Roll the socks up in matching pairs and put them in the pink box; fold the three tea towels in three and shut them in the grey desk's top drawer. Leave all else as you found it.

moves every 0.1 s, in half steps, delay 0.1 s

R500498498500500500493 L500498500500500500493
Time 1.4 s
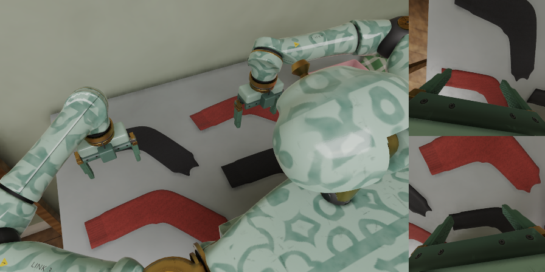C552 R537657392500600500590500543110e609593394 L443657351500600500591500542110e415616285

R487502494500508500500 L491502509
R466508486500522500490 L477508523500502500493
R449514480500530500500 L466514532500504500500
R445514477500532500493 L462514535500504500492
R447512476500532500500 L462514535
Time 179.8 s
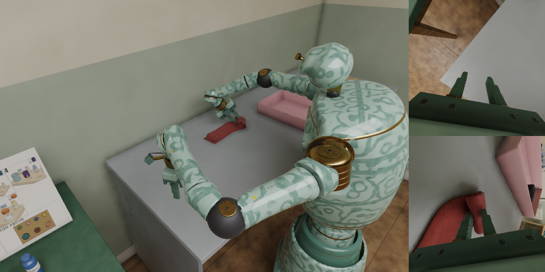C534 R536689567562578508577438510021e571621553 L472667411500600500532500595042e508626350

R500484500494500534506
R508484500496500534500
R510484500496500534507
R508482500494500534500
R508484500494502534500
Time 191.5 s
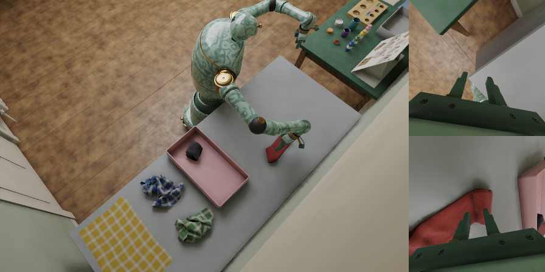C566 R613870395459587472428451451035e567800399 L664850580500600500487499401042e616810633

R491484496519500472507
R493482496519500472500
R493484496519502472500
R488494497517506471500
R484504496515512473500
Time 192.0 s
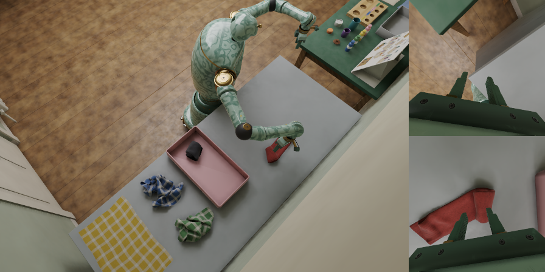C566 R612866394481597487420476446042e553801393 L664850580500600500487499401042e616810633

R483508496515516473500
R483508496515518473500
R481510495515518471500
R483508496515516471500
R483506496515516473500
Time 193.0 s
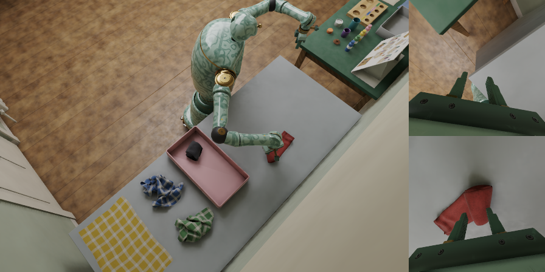C566 R605869392520598507409522465042e522805390 L664850580500600500487500401042e616810633

R494510492504504491500
R489520487507508481497
R486528482508510477500
R487526485507510479500
R492522490504506484500
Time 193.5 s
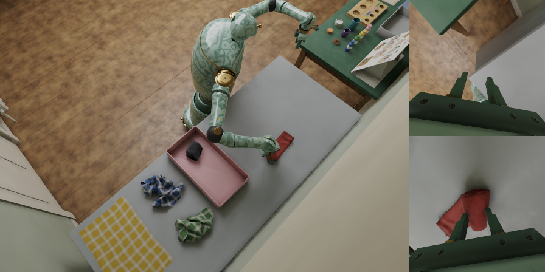C566 R603874389532594510410534472039e516805391 L663850580500600500487500401042e616810633

R497518497501502494500
R498518500
R500516500500500500497
R502510500500500498500
R504504501500500498495
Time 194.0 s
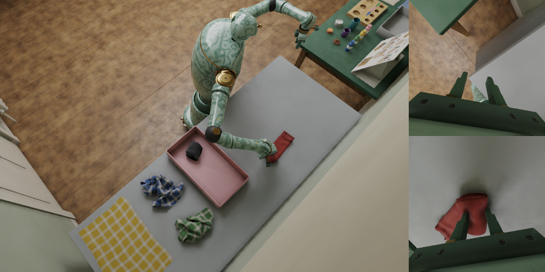C566 R603879388537592511412539474036e514805391 L664850580500600500487500401042e616810633

R506502501500500498500
R505502503500500498494
R505500503500500498500
R505498503500500498494
R506498501
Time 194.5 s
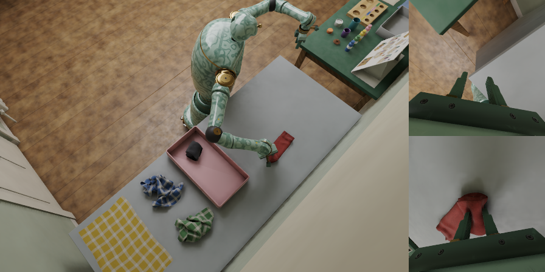C566 R604879389539592511412540474021e515805391 L664850580500600500487500401042e616810633

R506498501500500500497
hold
R502498500500500500497
hold
R500498500500500500495
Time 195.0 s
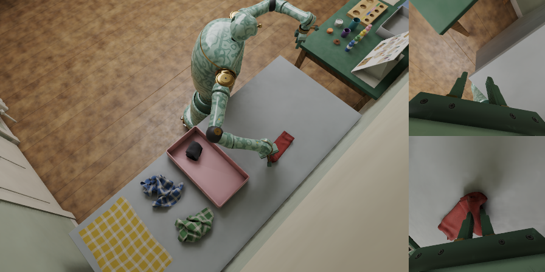C566 R605878389539592512412540474016e515806391 L664850580500600500487500401042e616810633

hold
hold
R500500500500500500494
hold
R500500500500500500494
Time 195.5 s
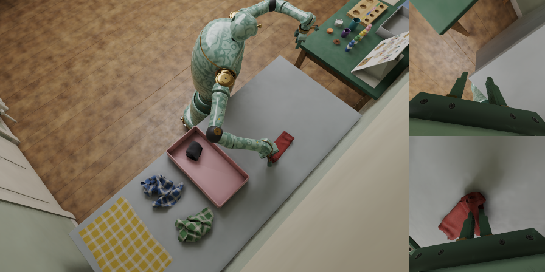C566 R606878389539591512412540474011e515806391 L664850580500600500487500401042e616810633

R500500500500500500494
R500500500500500500495
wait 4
R500500502497500512500
R501498502492498523500
R503496503488496530500
R503494503490496531500
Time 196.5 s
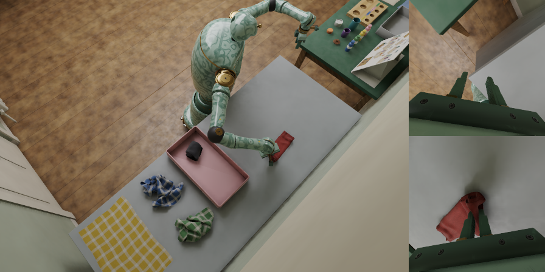C566 R606878389529595509409531472010e521806390 L664850580500600500487500401042e616810633

R501494502490498531500
R501494502490496531500
R501494502488496530500
R503494503488496530500
R503492503490496531500
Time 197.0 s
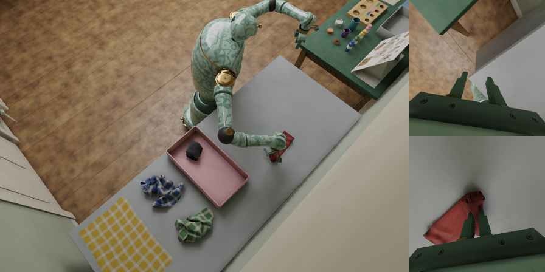C566 R606876390503600500406503467010e535806390 L664850580500600500487500401042e616810633

R503492503490496531500
R501494502488496530500
R503496505486494530500
R503494505486492532500
R503494505486492532500
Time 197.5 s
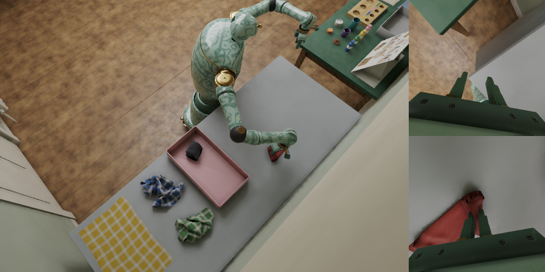C566 R607875391479598492409478465010e547805392 L664850580500600500487500401042e616810633

R505494505484492531500
R505496505485492529500
R505494505486492530500
R505492505486492532500
R505492505486492532500
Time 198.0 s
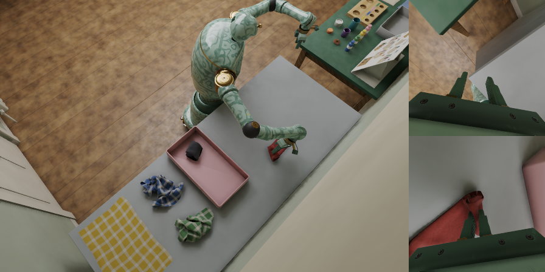C566 R609874392455587478422450463009e564803397 L664850580500600500487500401042e616810633

R507492506486492530500
R510494511486486523500
R515496516487478519500
R518496519487472517500
R520498519490472516500
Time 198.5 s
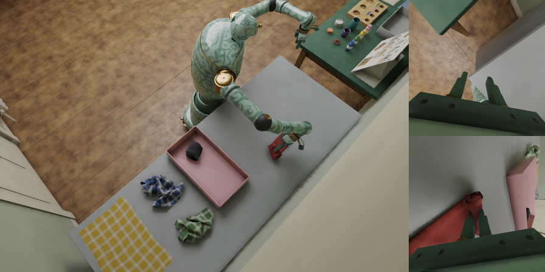C566 R612872395440569460442428462009e581801409 L664850580500600500487500401042e616810633

R518500517496478507500
R517504516502484500500
R517506516503488497500
R516508518503490497500
R518506519505494495500
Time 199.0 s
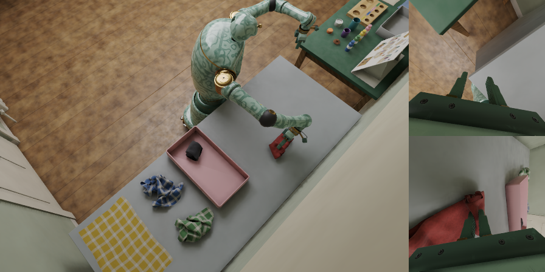C566 R617873399445566449451425455009e585802412 L664850580500600500487500401042e616810633

R518506517505496495500
R510504511505498497500
R503502505502500499500
hold
hold
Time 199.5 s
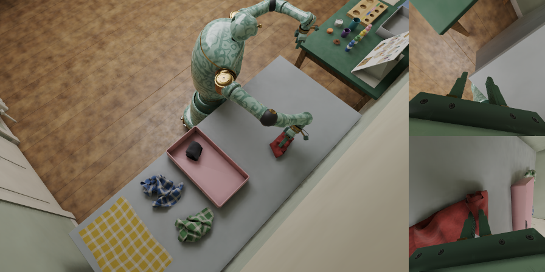C566 R620875402448569450450428452009e586802413 L664850580500600500487500401042e616810633

hold
R497496497500500500510
R495494497500500500515
R495492497
R496492499500500498500
R505488505508500492500
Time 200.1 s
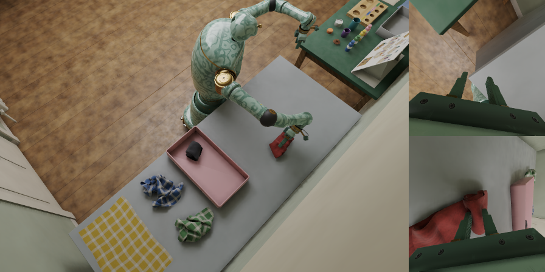C566 R619874402448570450450428452024e585801412 L664850580500600500487500401042e616810633

R514484512514500485500
R517482516517498482500
R514484518519498482506
R508486510522500479500
R500486500522500477511
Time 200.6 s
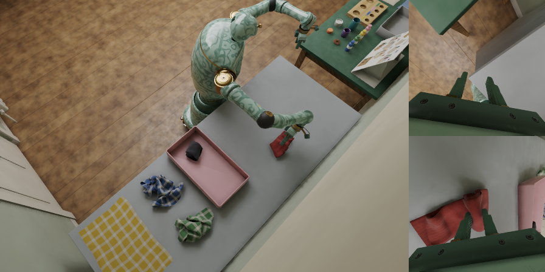C566 R622870405458580458443441443026e580799408 L664850580500600500487500401042e616810633

R493484494525500475500
R493482494525500475507
R493482494524500477500
R493486494522502477500
R489494493522504477500
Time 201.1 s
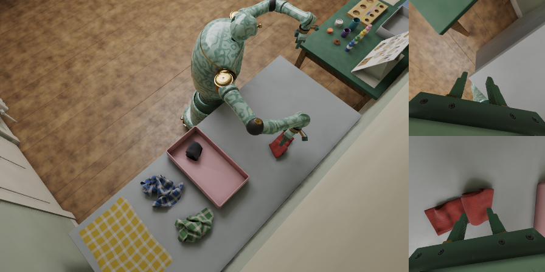C566 R621866404477594477433467434044e565799398 L664850580500600500487499401042e616810633

R486504490522508477500
R484510488520510476500
R485510486520510476500
R484508488520510476500
R484508488521510474500
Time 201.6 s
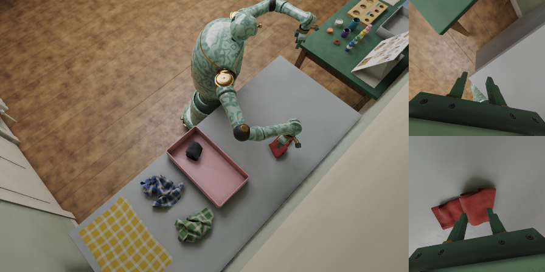C566 R618867401497600496425495435044e549803392 L664850580500600500487500401042e616810633

R484508488521510474500
R485506486520508478500
R490502491512504486500
R497500497506502493500
hold
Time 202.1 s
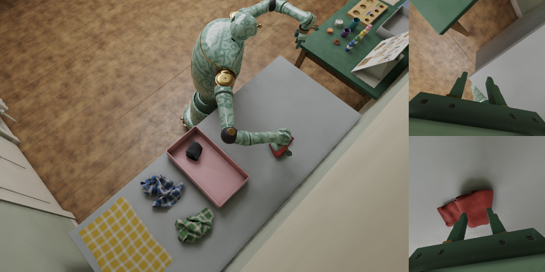C566 R615869398517598512421520442044e533805390 L663850580500600500487500401042e616810633

hold
R492512498503508495504
R485524494507516489508
R479530493510520486500
R483528494510518486500
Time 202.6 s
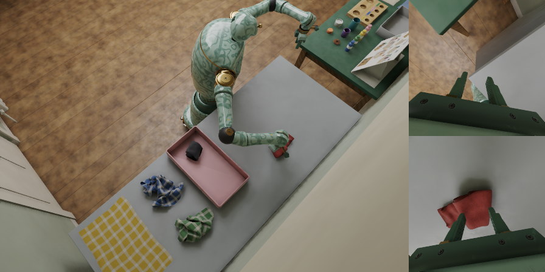C566 R614871398521597514419525447052e530806390 L664850580500600500487500401042e616810633

R491524496507510489500
R496520499
R498516500
R500514500500500500496
R502508500500500498500
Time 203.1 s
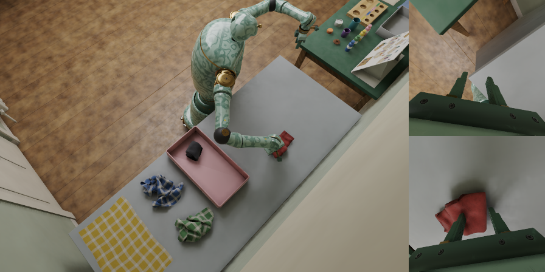C566 R612877397529594516417534455052e525806390 L664850580500600500487500401042e616810633

R503504503501500496491
R503500503503500495500
R503500503503500495494
R505498503
R505498503500500500494
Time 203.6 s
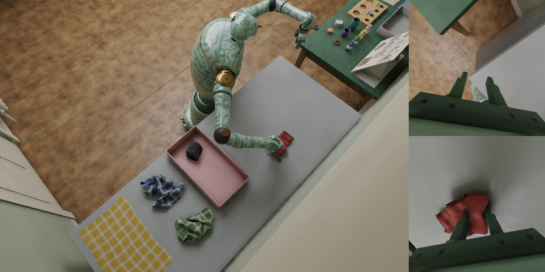C566 R613879397533593518418537456037e525807390 L664850580500600500487500401042e616810633

R505496503
R505496503498500500494
R507496504500500498500
R507498504501500496494
R505500503503500497500
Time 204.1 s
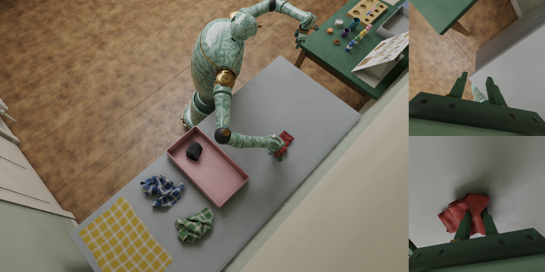C566 R615878398533593518419538456019e526807390 L664850580500600500487500401042e616810633

R503500505503500497497
R503498503
R501498502500500498500
hold
R498500500500500500496
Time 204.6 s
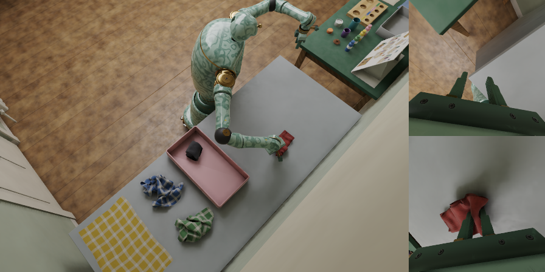C566 R616878399535591519420540456017e526807390 L664850580500600500487500401042e616810633

hold
hold
R500500500500500500495
hold
hold
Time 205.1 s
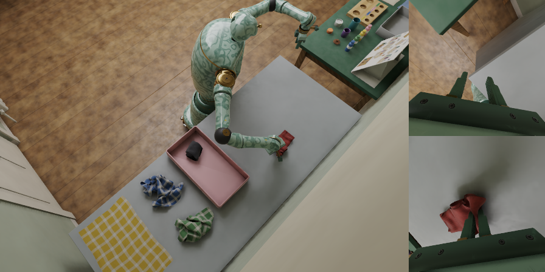C566 R616878398535592519419540456008e526807390 L664850580500600500487500401042e616810633

hold
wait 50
R501496502493498511500
R503494505486498521500
R505492505485498527500
R503492505485498527500
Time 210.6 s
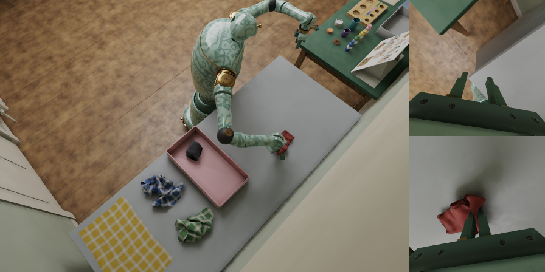C566 R616877399524596513416527453008e532807390 L664850580500600500487500401042e616810633

R503490503483498527500
R503490503483498527500
R503490505485498527500
R503490505485498527500
R503488505483498527500
